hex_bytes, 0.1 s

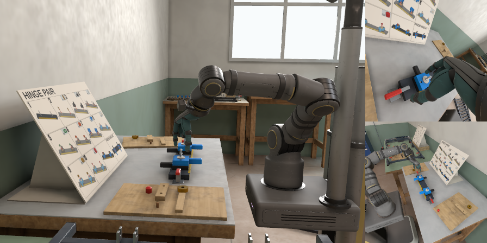R 1 225 934, -6 100 -3, -47 0 88, 40, tips 13 4 105, 13 75 106, 5 37 61. Base. Camera 327, 0 17 99, 100 -2 0

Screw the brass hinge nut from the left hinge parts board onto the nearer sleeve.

8BA70385D80B7CF6FD9388008157FE8008008008058007ED800800800
